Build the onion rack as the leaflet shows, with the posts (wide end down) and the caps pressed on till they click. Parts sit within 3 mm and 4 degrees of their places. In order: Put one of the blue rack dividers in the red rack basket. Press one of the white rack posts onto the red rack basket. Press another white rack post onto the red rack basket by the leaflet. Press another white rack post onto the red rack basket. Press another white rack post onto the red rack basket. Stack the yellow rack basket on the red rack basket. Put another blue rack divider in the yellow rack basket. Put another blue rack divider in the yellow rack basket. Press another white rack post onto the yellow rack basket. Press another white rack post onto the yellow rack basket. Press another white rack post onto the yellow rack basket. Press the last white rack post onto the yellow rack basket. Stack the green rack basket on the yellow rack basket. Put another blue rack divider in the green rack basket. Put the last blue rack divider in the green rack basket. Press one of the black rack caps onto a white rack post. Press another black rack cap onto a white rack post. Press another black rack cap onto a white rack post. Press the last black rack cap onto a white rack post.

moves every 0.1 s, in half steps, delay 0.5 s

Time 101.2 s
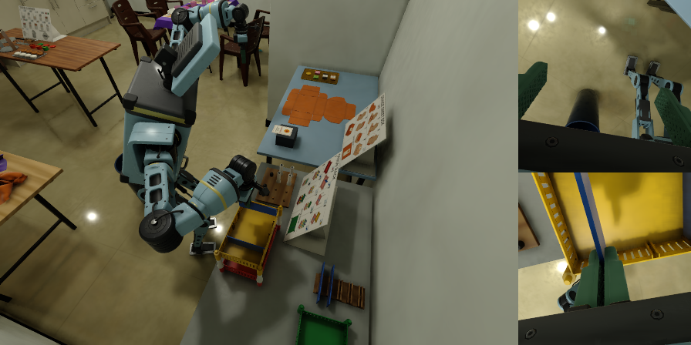C549 R487705385505600498466500406003e430658331 L476653594500600500512500401110e400610605

R498528498
R498520500
R498512500
hold
hold
hold
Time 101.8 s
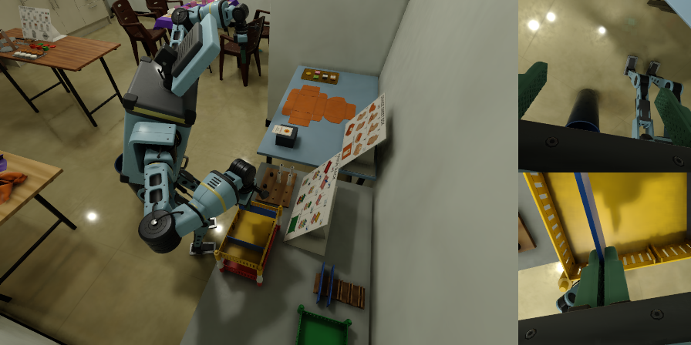C549 R487711384505600498466500406003e429659331 L476653594500600500512500401110e400610605

R500502500500498500500
R496504501
R496506501498498502500
R498510502
R498510502
R496508501
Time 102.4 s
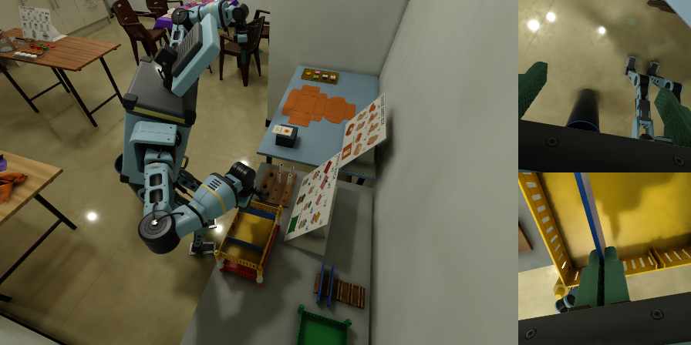C549 R486714384505600498467500406003e429659331 L476653594500600500512500401110e400610605

R494504501
R496504501501500504500
R500506500503500507500
R500510500
R500512498501500504500
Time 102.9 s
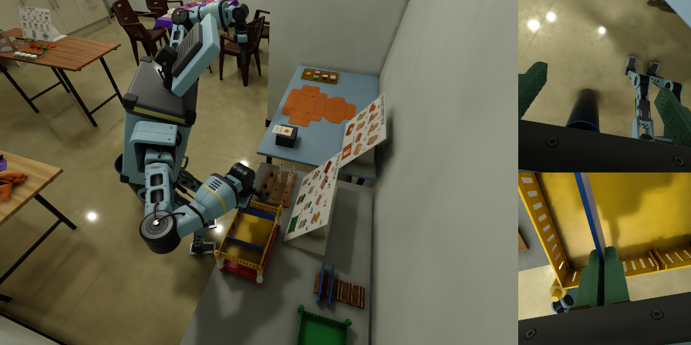C549 R485716385504600497468499405003e429659331 L476653594500600500512500401110e400610605

R502512500
R502512500502500502500
R502510500
R500510500
R500512500
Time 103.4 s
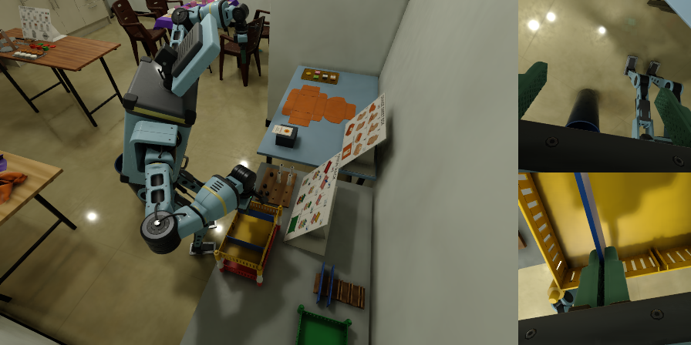C549 R485718385501600499468499405003e430660331 L476653594500600500512500401110e400610605

R500512500
R500510500
R500510500
R500512500
R500512500
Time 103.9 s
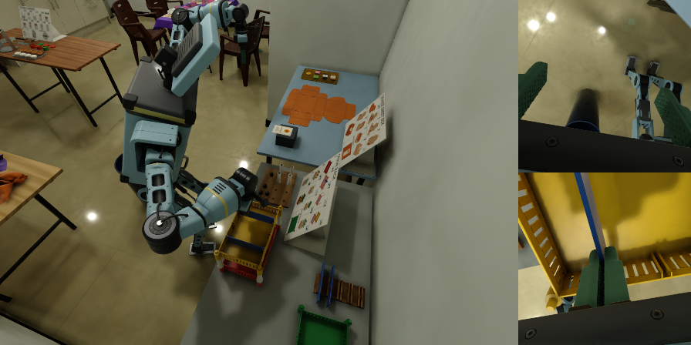C549 R485721385500600500468499405003e430660332 L476653594500600500512500401110e400610605

R500512500
R500510500
R500510500
R500512500
R500510500
